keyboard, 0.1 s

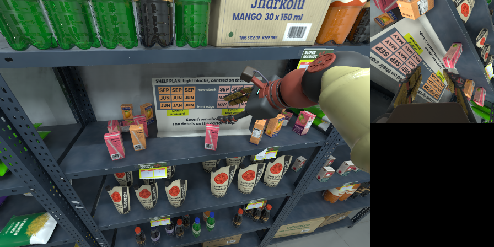R 139 222 446, -35 56 75, -48 58 -66, 63. Base. Head -10 32. Camera 396, 0 53 85, 100 0 0

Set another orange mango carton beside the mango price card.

> a7 f1 w1 l2
